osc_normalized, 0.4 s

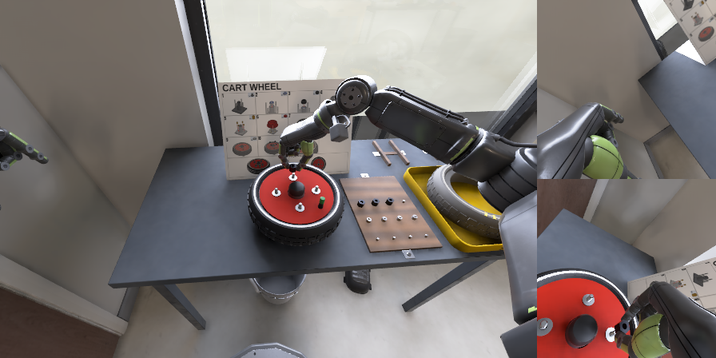R 523 -99 145, 0 -1 -100, 36 93 -1, 4, tips 15 34 124, 15 61 125, 7 45 62, -10 43 56, -22 42 50. L 401 411 251, -1 0 -100, -100 0 1, 72, tips 15 12 123, 15 -105 124, 6 -44 74, -10 -40 66, -21 -39 59. Base. Head -4 45. Camera 103 -4 522, 70 -5 -71, -7 -100 0

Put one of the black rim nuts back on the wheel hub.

[-0.005, -0.006, -0.002, 0.000, 0.000, 0.000, 1.00, 0.000, 0.000, 0.000, 0.000, 0.000, 0.000, 0.000, 0.000, 0.000, 0.000, 0.000, 0.000, 0.000, 0.000, 0.000, 0.000, 0.000, 0.000, 0.000, 0.000, 0.000, -0.49, 0.000, 0.000, 0.000, 0.000, 0.000, 0.000, 0.000, 0.000, 0.000, 0.000, 0.000, 0.000, 0.000, 0.000, 0.000, 0.000, 0.000, 0.000, 0.000, 0.000]
